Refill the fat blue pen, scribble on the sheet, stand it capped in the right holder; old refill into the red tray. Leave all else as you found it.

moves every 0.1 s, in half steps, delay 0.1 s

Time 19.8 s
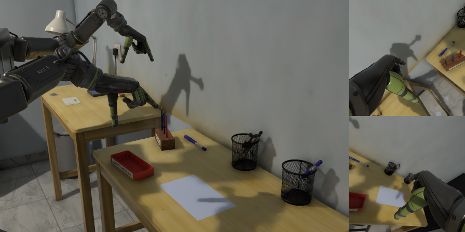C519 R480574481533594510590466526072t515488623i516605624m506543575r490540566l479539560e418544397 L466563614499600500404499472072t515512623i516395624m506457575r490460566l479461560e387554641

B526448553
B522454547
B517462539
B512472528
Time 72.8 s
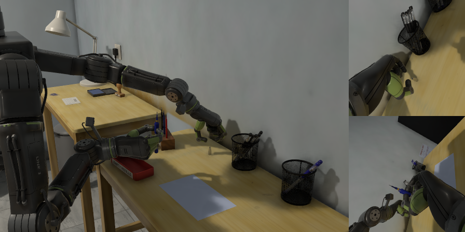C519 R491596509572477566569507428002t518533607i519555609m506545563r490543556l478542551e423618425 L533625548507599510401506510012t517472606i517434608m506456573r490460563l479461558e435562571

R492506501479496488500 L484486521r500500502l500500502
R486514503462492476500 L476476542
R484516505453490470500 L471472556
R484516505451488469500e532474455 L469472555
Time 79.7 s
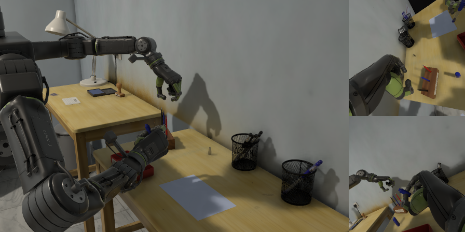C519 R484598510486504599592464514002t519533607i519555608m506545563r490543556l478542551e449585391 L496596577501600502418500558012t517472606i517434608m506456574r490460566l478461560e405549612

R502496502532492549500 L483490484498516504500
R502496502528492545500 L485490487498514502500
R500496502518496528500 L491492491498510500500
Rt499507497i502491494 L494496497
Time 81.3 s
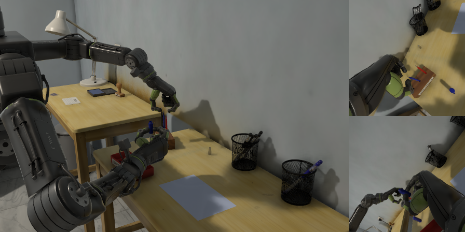C519 R485596511485473595599498515002t518533607i519555608m506545563r490543556l478542551e450588394 L492608574497600500401497513012t517472606i517434608m506456574r490460566l478461560e402551614

L498522500
hold
hold
hold
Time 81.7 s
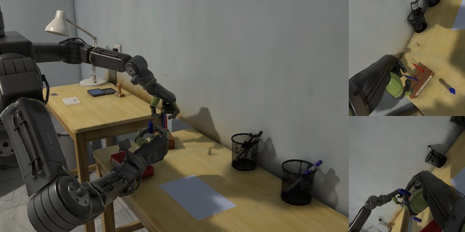C519 R485596511485473595599498515002t518533607i519555608m506545563r490543556l478542551e450588394 L492613574498600500401498513012t517472606i517434608m506456574r490460566l478461560e402554613

hold
L496498500t500495500i501505500
L496498498
Li501505500
Lt500498500i500505500
Lt500499500i500505500
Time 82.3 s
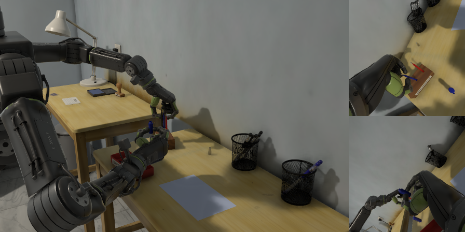C519 R485596511485473595599498515002t518533607i519555608m506545563r490543556l478542551e450588394 L492613573498600500401498513005t517468606i518439608m506456574r490460566l478461560e402554613

Lt500498500i500505500
Lt500497500i501505500
Lt500497500i501505500
Lt500497500i501505499
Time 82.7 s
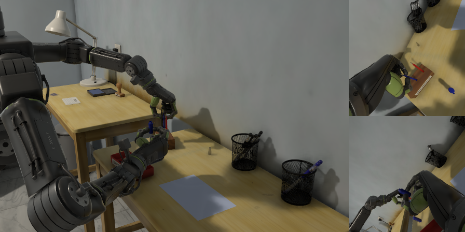C519 R485596511485473595599498515002t518533607i519555608m506545563r490543556l478542551e450588394 L492613573498600500401498513000t517465606i519444608m506456574r490460566l478461560e402554613

Lt500501499i500501499
Lt500498498i500502498m500500499r500500499l501500499
Li500503497m500500497r500500497l501500497
Lt501496498
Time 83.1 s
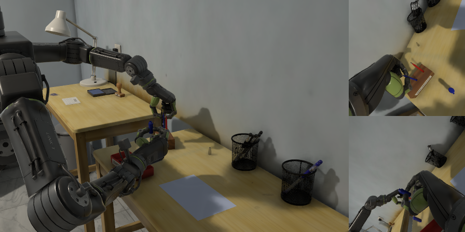C519 R485596511485473595599498515002t518533607i519555608m506545563r490543556l478542551e450588394 L492613573498600500401498513000t517465606i519447608m506456574r490460565l479461559e402554613

Li501504499m500500497r500500497l501500497
L496494502i501503499m500500497r500500497l501500497
L496484502t500499500i500502500m500500497
L498472500i500502499m500500497r500499498l500499499
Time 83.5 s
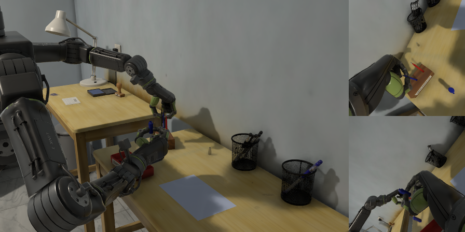C519 R485596511485473595599498515002t518533607i519555608m506545563r490543556l478542551e450588394 L491612574498600500401498513000t518464606i519447608m506456570r490460561l479461555e402554613

L498466500
L498464500t500498499
L498464500
L498460500e500478502
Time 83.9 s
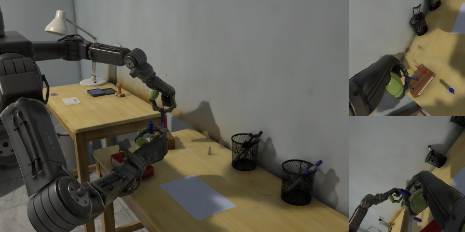C519 R485596511485473595599498515002t518533607i519555608m506545563r490543556l478542551e450588394 L492606573498600500401498513000t518465606i519447608m506456567r490459560l479460555e402551614

L498434502e498464504
L498406502e502456502
L498392500500500498500e500450500
R496498502 L496394496e500448498
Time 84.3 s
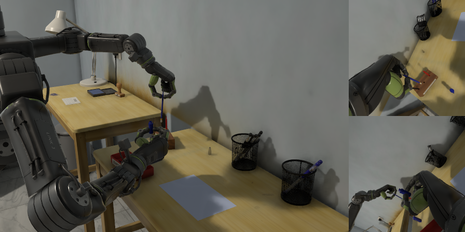C519 R485596511485473595599498515002t518533607i519555608m506545563r490543556l478542551e450588394 L492590574498600500401498513000t518465606i519447608m506456567r490459560l479460555e402544614

R493498515 L492412475506492499500
R487498531500498500500 L487430449514482497500
R482496545 L479450422522474498500
R477498552e493542537 L474460407526468498500t500497499i501503498
